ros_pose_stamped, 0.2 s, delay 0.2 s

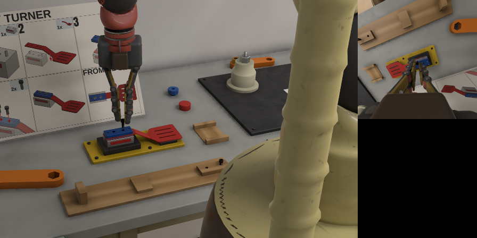R 648 -141 924, -2 -1 -100, 64 77 -2, 8. Camera -262 595 1594, 61 -61 -51, -70 -72 3
pose: {position: {x: 0.6484, y: -0.1406, z: 0.9236}, orientation: {x: -0.342, y: -0.940, z: 0.005, w: 0.007}}
gripper: {position: 0.0078}

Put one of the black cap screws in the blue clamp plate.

pose: {position: {x: 0.6731, y: -0.1309, z: 0.9178}, orientation: {x: -0.235, y: -0.972, z: 0.001, w: 0.004}}
gripper: {position: 0.0001}
